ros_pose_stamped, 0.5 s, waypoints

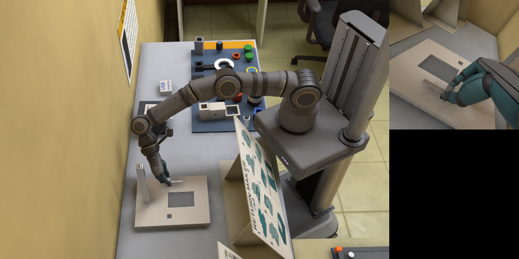R 560 -35 54, -31 18 -93, 44 90 2, 2, tips 12 30 104, 13 51 105, 6 38 53. Base. Camera 792 702 1225, -27 -59 -76, -89 45 -3
pose: {position: {x: 0.5604, y: -0.0349, z: 0.0540}, orientation: {x: -0.218, y: -0.959, z: -0.052, w: 0.173}}
gripper: {position: 0.0021}
thumb: {thumb_x: 0.0125, thumb_y: 0.0296, thumb_z: 0.1045}
index: {index_x: 0.0130, index_y: 0.0508, index_z: 0.1051}
middle: {middle_x: 0.0058, middle_y: 0.0378, middle_z: 0.0529}
base: {forward: 0.0000, left: 0.0000, turn_left: 0.000}

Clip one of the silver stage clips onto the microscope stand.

pose: {position: {x: 0.5605, y: -0.0321, z: 0.0449}, orientation: {x: -0.218, y: -0.953, z: -0.073, w: 0.197}}
gripper: {position: 0.0000}
thumb: {thumb_x: 0.0137, thumb_y: 0.0433, thumb_z: 0.1000}
index: {index_x: 0.0149, index_y: 0.0366, index_z: 0.0999}
base: {forward: -0.0001, left: 0.0000, turn_left: 0.000}
